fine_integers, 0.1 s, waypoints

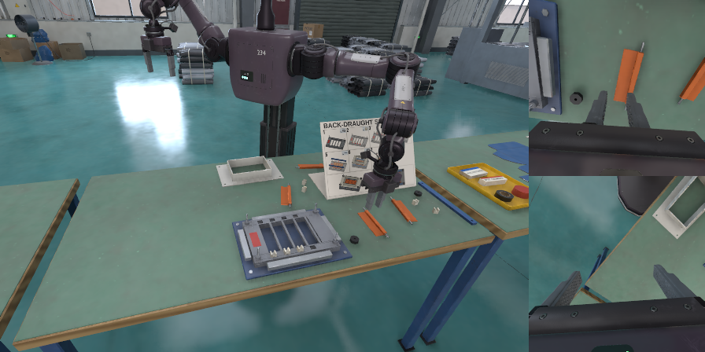R 344 -293 1213, 0 0 -100, 0 100 0, 110. L 306 574 896, 0 0 -100, -76 65 0, 29. Base. Camera 1105 599 1449, -74 -41 -54, -50 87 3
34356,-29295,121256,0,-31392,18,11000,30559,57422,89605,13179,-28513,19,2884,0,0,0

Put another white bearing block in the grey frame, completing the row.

34343,-29303,121295,3,-31408,3,11000,23883,61334,89458,13422,-28386,28,2884,-42,78,7
